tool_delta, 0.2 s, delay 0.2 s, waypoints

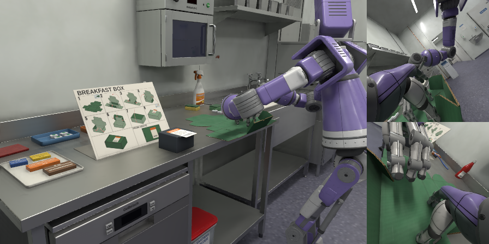R 369 427 1626, -1 100 1, -100 -1 -7, 78, tips 15 0 124, 21 93 125, 4 93 125, -12 94 122. L 375 366 1507, 39 77 50, -52 64 -57, 92, tips 15 5 125, 21 -101 125, 4 -101 125, -12 -102 122. Base. Camera 1344, 0 26 97, 100 -1 0

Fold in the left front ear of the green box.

R500495495501501500495t502507500i500501500m499504501r500500500 L474542454504483495501t501501500i500503500m500503500r500503500 B500500500
